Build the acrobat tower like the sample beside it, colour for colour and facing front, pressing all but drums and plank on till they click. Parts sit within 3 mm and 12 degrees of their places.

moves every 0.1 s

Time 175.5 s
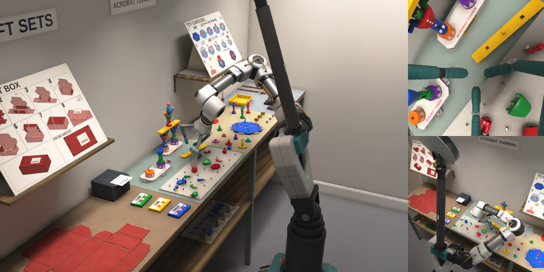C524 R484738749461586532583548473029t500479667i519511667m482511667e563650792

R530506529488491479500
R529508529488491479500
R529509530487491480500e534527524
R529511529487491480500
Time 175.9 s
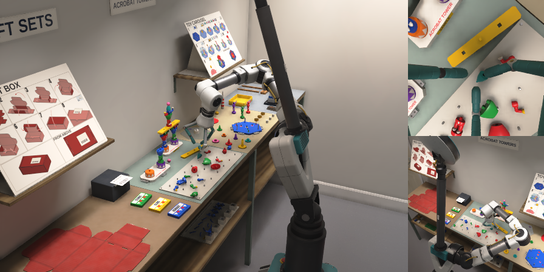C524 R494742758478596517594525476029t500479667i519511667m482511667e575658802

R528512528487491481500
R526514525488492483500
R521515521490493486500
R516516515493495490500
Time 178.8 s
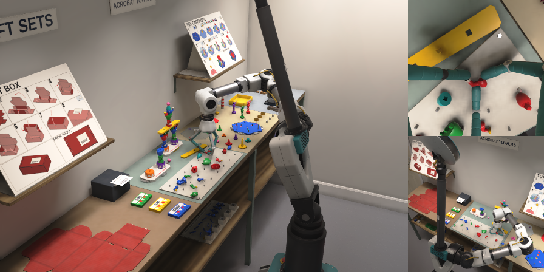C524 R505757767499600501599501485019t500484666i514507666m486508667e582671808

R500491498
R497485496501500502500e500493498
R493480492502499505500t500502499
R487476485504497510500
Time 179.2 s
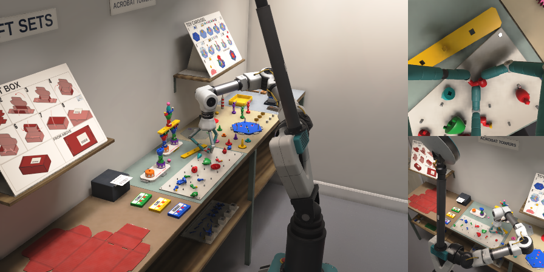C524 R504753766497600502599503485020t500483666i514508667m486508667e583669808

R482474479506495514500
R476474474508494518500
R472475471509493521500
R470476469510493523500e490483491
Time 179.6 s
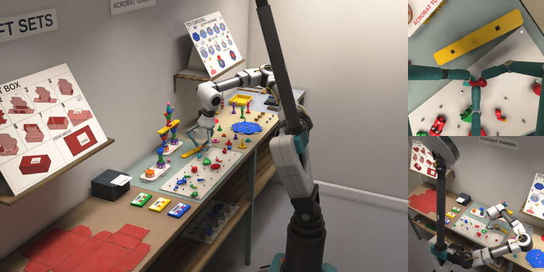C524 R495746759479597509597522492020t500483666i514508667m486508667e581665806

R469478468511493523500e486479488
R468479467511493524500
R468480467512493523500
R468481467512493523500
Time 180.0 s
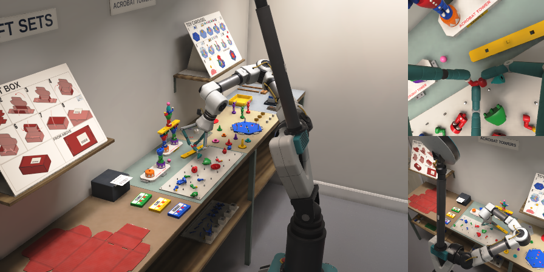C524 R484739750455587518589545503020t500483666i514508667m486508667e576658802

R468483467513493523500
R468484467513494523500
R467484467514494523500e461482471
R467484468514494523500e458485467
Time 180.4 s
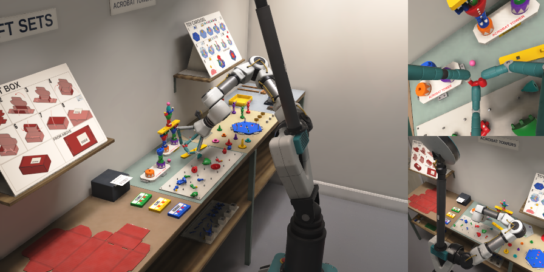C524 R472734742435571526576563516020t500483666i514508667m486508667e565652794

R466485468515495522500e455487465
R465486468515495522500e453492463
R463486469515496522500e451495459
R462486469515496522500
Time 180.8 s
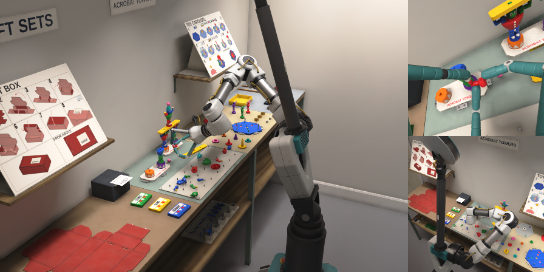C524 R460728733420550532559575531020t500483666i514508667m486508667e551648782

R462486470515496522500
R462488472514497521500
R463490476513497519500e460510459
R467493483510498515500
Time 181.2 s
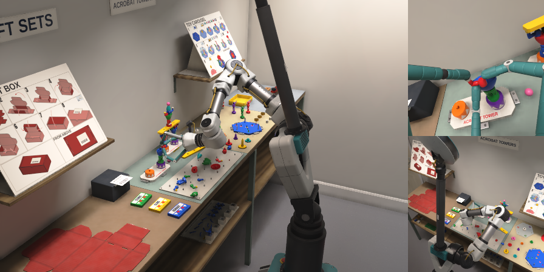C524 R447724725410527535542580544020t500483666i514508667m486508667e537649769

R472495489508499511500
R481497494
hold
hold
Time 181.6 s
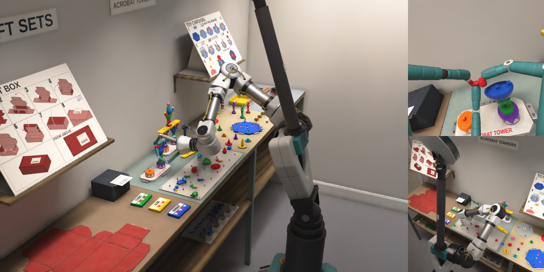C524 R441722724409519536536580548020t500483666i514508667m486508667e531651763

R500499499
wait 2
R501503499500499500500
R502506498500498499500
R502510498500497499500
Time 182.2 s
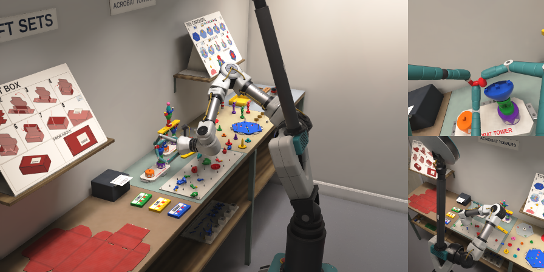C524 R441723724408519535535580549020t500483666i514508667m486508667e531652763

R502510498
hold
hold
hold
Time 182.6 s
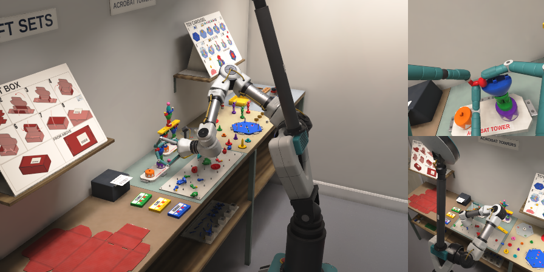C524 R442726723408520533535580549020t500483666i514508667m486508667e530653764

hold
Ri499500500m502498498
Rt500501500m501499500
Rt500499500i501500500m499500500
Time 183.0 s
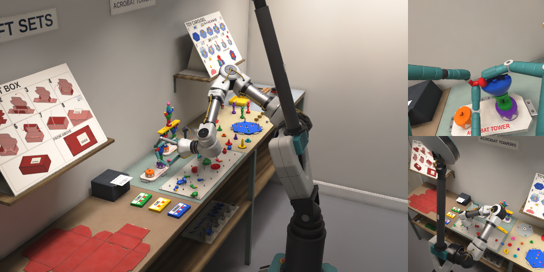C524 R442726723408520533535580549021t500483667i514508667m485508667e530653764

Rt500498500i501501500m499501500
Rt500498500i502501500m498501500
Rt500498500i502501500
Rt500499500i502501500m498501500
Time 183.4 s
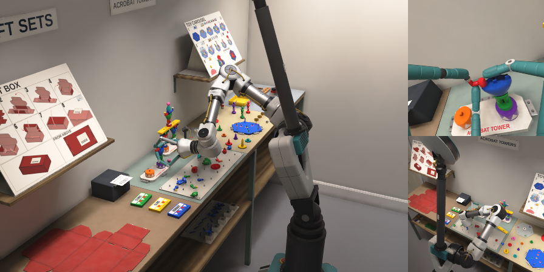C524 R442726723408520533535580549026t500480667i517509667m483510667e530653764

Ri502501500
R501499499t500499501
R505498497
R509497496
R514496494
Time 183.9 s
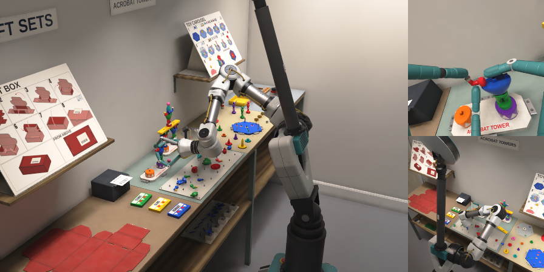C524 R443726723408520533535580549028t500479668i518510667m482510667e530653764

R517495493e501495497
R519496491498501499500
R521497488495501497500
R523499485490502494500
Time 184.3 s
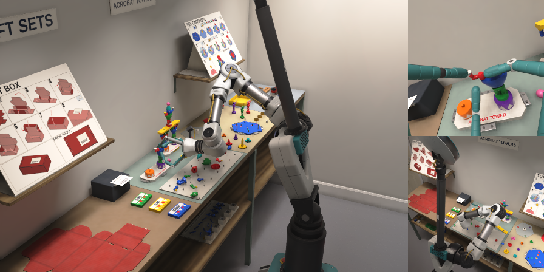C524 R448725721408521533536580548028t500479668i518510667m482510667e531651763

R523501483486503492500
R524501481482504490500
R523502480479505489500e507505513
R523502479478506488500
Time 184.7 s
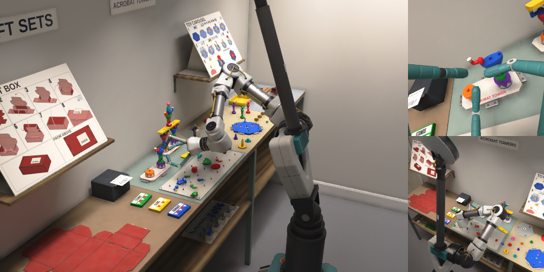C524 R455727716412535532545583533028t500479668i518510667m482510667e532652766

R522503479477507488500
R521504479478508487500
R520505479478509487500
R519504480479510486500
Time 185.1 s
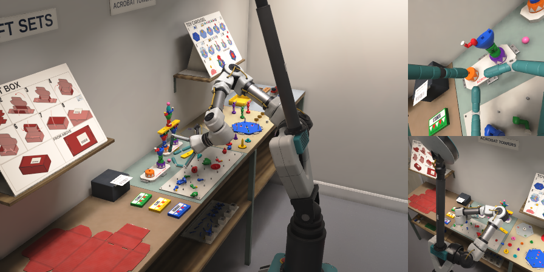C524 R462729710420553528557582509028t500479668i518510667m482510667e533654769

R519504480479511486500
R518505481479511486500
R517505481480512486500e497514506
R517506480480512486500e497514506
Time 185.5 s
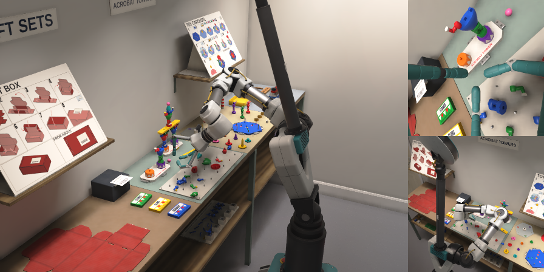C524 R468732704432569523568572484028t500479668i518510667m482510667e532659771

R516505480481513486500
R516506480482514485500
R516506481483514485500
R516507481484515484500
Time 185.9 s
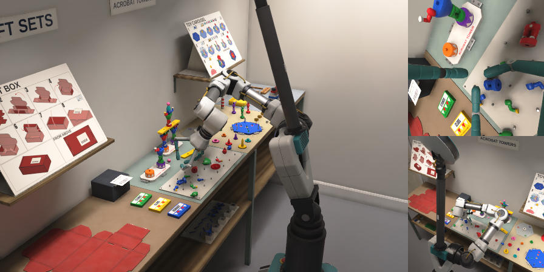C524 R474735698446583517573556461028t500479668i518510667m482510667e530662771

R516508481484516484500
R516508481485516484500
R516509481486516484500
R516509481487517484500
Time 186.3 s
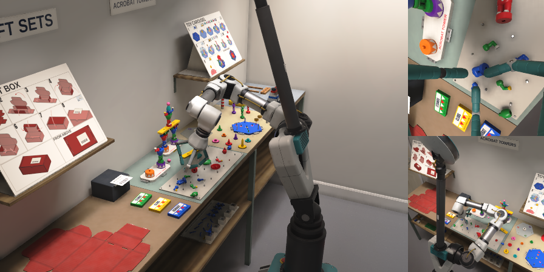C524 R480739692463592510573535441028t500479668i518510667m482510667e527668770

R515510481487517483500
R515512481488517483500
R515514482489517482500
R514515483491516483500
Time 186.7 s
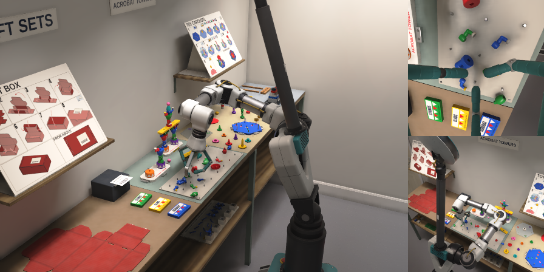C524 R486743686482598503565514426028t500479668i518510667m482510667e524674768

R512515484492515485500
R510516486494512488500
R508516490496509491500
R505512493
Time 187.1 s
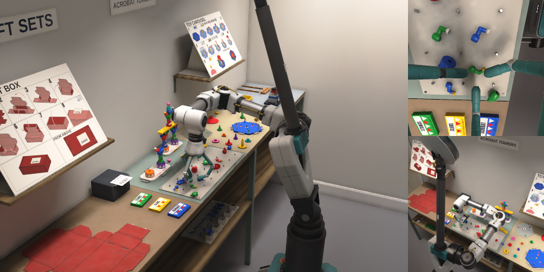C524 R490748681496600497555500417028t500479668i518510667m482510667e522680767

R503507496499503497500
hold
hold
hold
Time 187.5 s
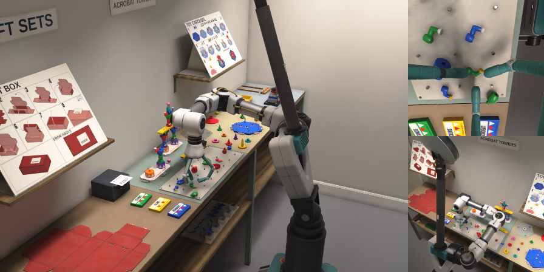C524 R491750681499600496553497415028t500479668i518510667m482510667e522682766

hold
R500501499501503500500
R500504500501506499500
R499509500502510499500
R499514501503512498500
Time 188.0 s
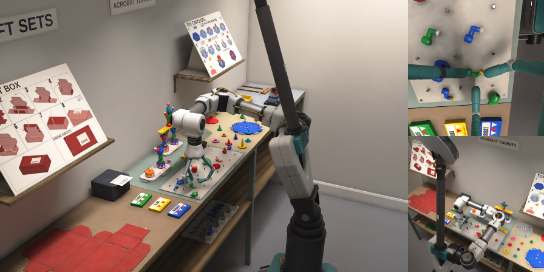C524 R490751681499600497549498413028t500479668i518510667m482510667e521682766

R499518500503511498500
R499519500503508499500e497506497
R500515500e499505499
Re500502501
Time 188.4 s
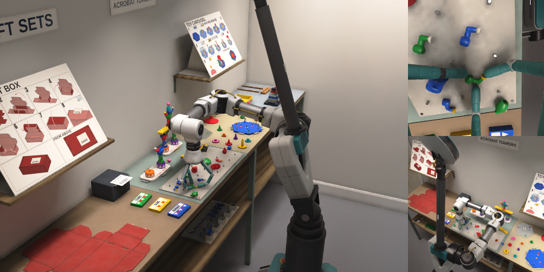C524 R490757681500600500540500408028t500479668i518510667m482510667e520684765

R501503499500501500500
Rt500502500i498499500m502499500
Rt500504501i496498500m504498500
Rt500504501i496498500m504498500
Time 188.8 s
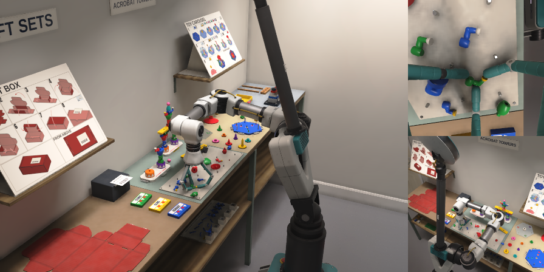C524 R490757682500600500539500408024t500482667i516509667m484509667e520683765

Rt500504501i496498500m504498500
Rt500501500i498499499m502499499
Rt500502498i495497497m505497497
Rt500502498
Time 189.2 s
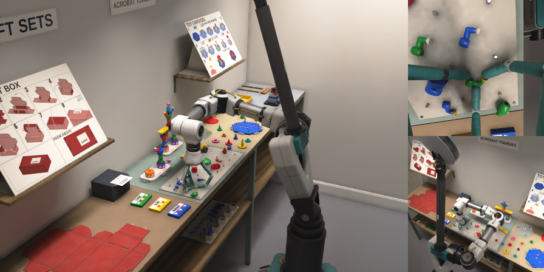C524 R490757681500600500539500408020t500484666i515508668m485508667e520684765

hold
Ri496499498
hold
hold
R501496499
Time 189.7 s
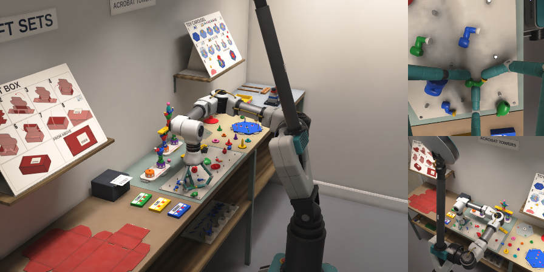C524 R490757681501600500539499408019t500484666i514508667m486508667e520684765

R500492499
R499486501501498501500
R498482503502495503500
R496481507504490506500
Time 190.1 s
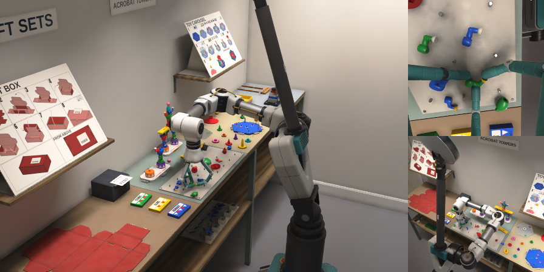C524 R490754682499600500542501409019t500484666i514508667m486508667e521682765

R494481510506486508500
R491482513508482509500
R490482515509480510500
R490484516511478510500
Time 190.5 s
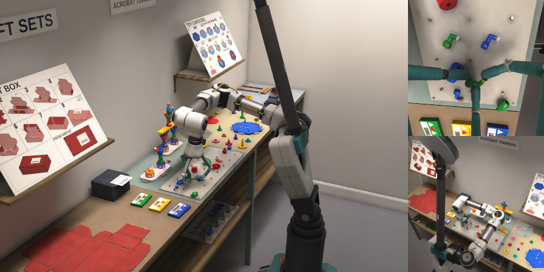C524 R486748687489599507557512419019t500484666i514508667m486508667e522676765

R490484517512478510500
R490485517513478510500
R489486517513478510500
R489487517514479510500
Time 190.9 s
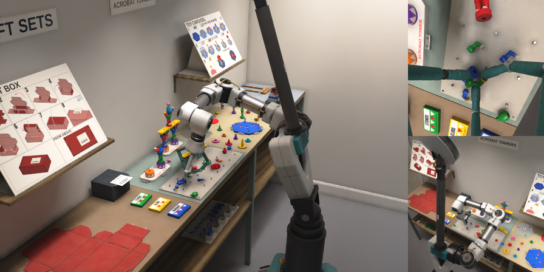C524 R482744693476596516572528436019t500484666i514508667m486508667e524671766

R489488517515479509500
R489488517515479508500
R489488517516479508500
R489488517517480507500
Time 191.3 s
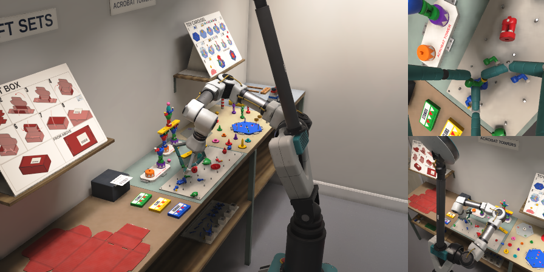C524 R478740699463590523580543459019t500484666i514508667m486508667e526666767

R489489517518480507500
R489490517518481507500
R489490517518481506500e509482500
R489490517519482506500e508484501
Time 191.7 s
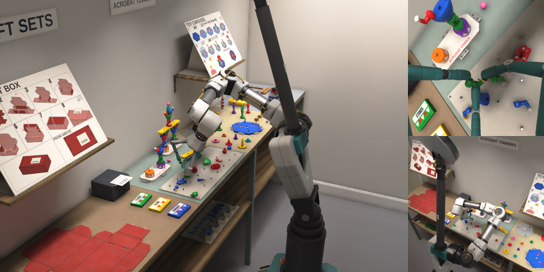C524 R473737705452582531583554485019t500484666i514508667m486508667e528661767

R489490517520482506500t500502500i495500498e508483499
R489490517521483505500
R488491517521483505500
R488490517521484504500
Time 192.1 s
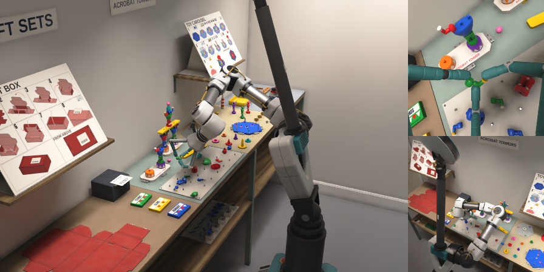C524 R469734711441572538580559512020t500484667i514509667m485508667e531655766

R488491517522484504500
R488491518523485503500
R488491518523486503500
R488491518524487503500
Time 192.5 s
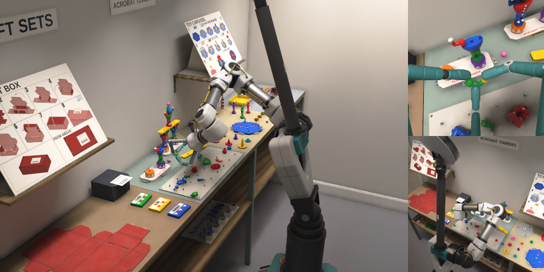C524 R465730717433560543574555538020t500484667i514509667m485508667e532651765

R487491518524487503500
R487492518524488503500e504486492
R486492519525489502500
R486492519525490502500
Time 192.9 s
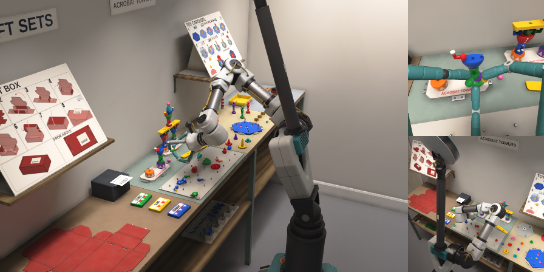C524 R460727724425546548566545560020t500484667i514509667m485508667e534647762

R485492519526491502500
R484492520526491502500
R483492521526492502500
R482492520524493501500
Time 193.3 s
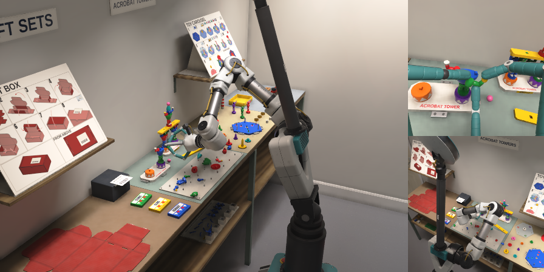C524 R454724730420531551559527576020t500484667i514509667m485508667e534643758

R483494519522495501500
R483496517518496501500
R485497514513498501500t500502499i497498499m505499498e497498493
R489498509508498500500
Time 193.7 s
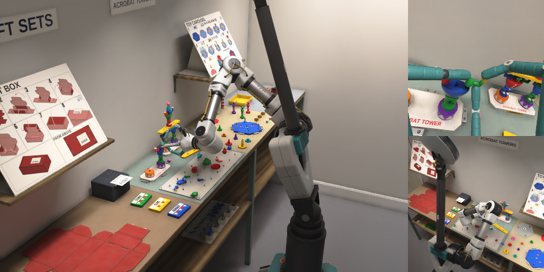C524 R449723736418521553556513582020t500484667i514508667m486508667e533642755

R494498504504499500500
Ri496499498
hold
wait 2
R501503499
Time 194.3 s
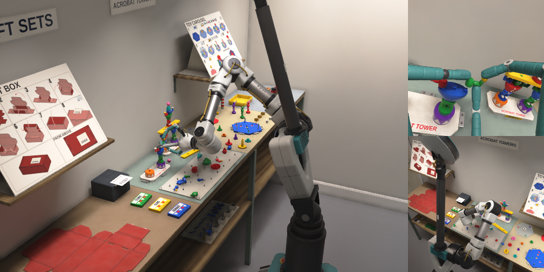C524 R448722737417520553555511583020t500484666i515508667m486509667e533642754

R501507499499499500500
R500510499m505497498
R500510499
hold
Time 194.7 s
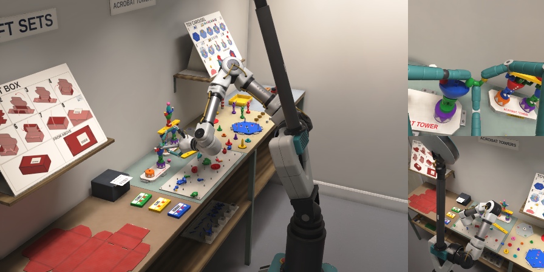C524 R448725737417521552555512583019t500484666i514508667m486508667e532643755

R501504498
hold
Rm505498497
hold
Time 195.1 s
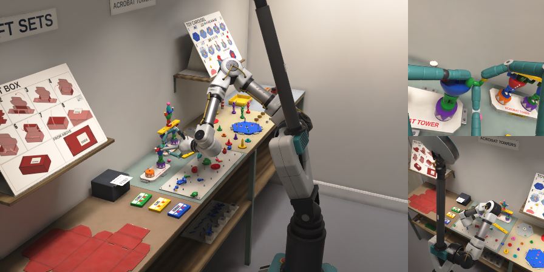C524 R448726737417521552554512583019t500484666i514508667m486508667e531644755

hold
Ri495500498
Rt500501499i498500499m502499499
Rt500499500i500499500m501500500
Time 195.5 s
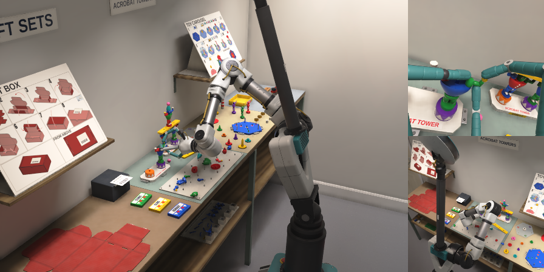C524 R448726737417521552554512583020t500484666i514508667m486509667e531644755

Ri501500500m499500500
Rt500498500i501501500m499501500
Ri501501500m499501500
hold
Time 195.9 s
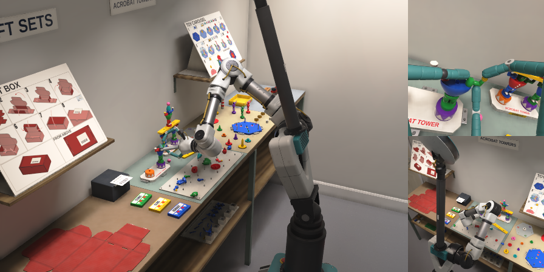C524 R448726737417521552554512583023t500482666i516509668m484510667e531644755

R503498498
R506497496
R511496493t500499501i500501500m499500500
R514495491
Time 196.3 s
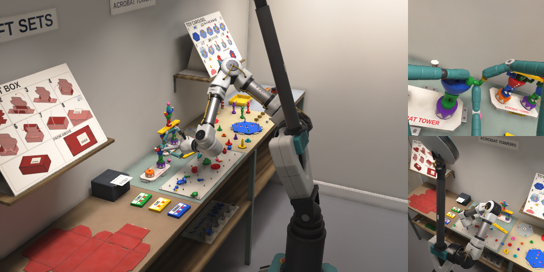C524 R449726736417521552554512583024t500482667i516509668m484510667e531644754

R515495489500500499500t500496501i503502500m497501500
R515494489500499496500
R513493489500499492500t500498500
R510492491500498487500
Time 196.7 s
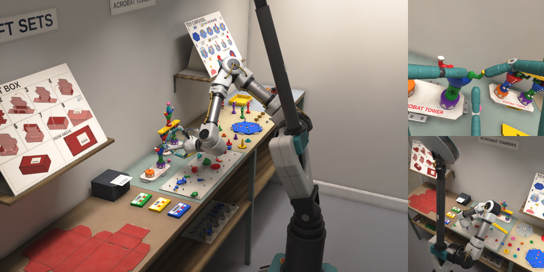C524 R453725733417524551554510583031t500478668i519511668m481511668e532642754

R506491492499498482500
R502491494499496478500e526482518
R500491495498495476500
R498491495498494475500
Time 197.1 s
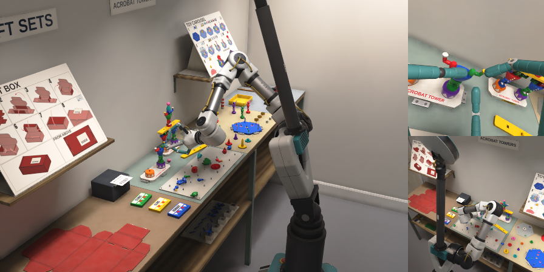C524 R455724731422540549553500585031t500478667i519511668m481511668e539636758

R496491496497493474500
R495491496497493474500
R494491497496492475500
R493491498496491475500
